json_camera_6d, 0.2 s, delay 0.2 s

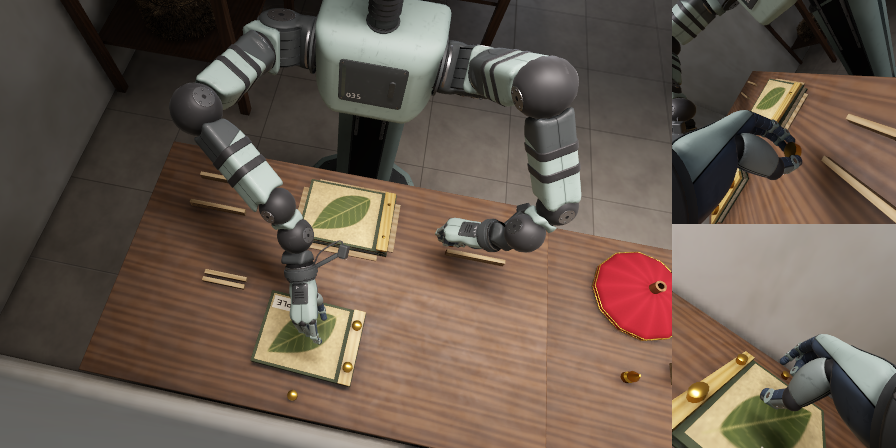R -30 211 911, 30 68 67, -17 72 -67, 26, tips 12 13 104, 13 67 105, 5 37 62, -8 34 56. L 261 38 1004, -3 41 91, 89 42 -16, 14, tips 12 -26 104, 19 -53 105, 5 -52 105, -8 -36 47. Base. Camera 1020, 2 -40 -91
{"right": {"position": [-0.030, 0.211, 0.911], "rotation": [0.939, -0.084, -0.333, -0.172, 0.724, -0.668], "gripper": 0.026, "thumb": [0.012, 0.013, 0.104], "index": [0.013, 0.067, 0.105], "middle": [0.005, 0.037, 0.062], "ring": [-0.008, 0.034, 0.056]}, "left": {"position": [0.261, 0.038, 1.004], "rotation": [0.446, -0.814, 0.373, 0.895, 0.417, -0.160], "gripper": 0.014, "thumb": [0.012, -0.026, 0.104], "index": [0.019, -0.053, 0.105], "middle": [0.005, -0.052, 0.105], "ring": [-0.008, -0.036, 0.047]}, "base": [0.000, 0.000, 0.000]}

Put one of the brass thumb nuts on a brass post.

{"right": {"position": [-0.056, 0.258, 0.899], "rotation": [0.824, 0.052, -0.564, -0.425, 0.715, -0.555], "gripper": 0.026, "thumb": [0.012, 0.013, 0.104], "index": [0.013, 0.067, 0.105], "middle": [0.005, 0.037, 0.062], "ring": [-0.008, 0.034, 0.055]}, "left": {"position": [0.261, 0.038, 1.004], "rotation": [0.446, -0.814, 0.373, 0.895, 0.417, -0.160], "gripper": 0.000, "thumb": [0.014, -0.040, 0.099], "index": [0.018, -0.045, 0.103], "middle": [0.005, -0.046, 0.103], "ring": [-0.008, -0.035, 0.047]}, "base": [0.000, 0.000, 0.000]}
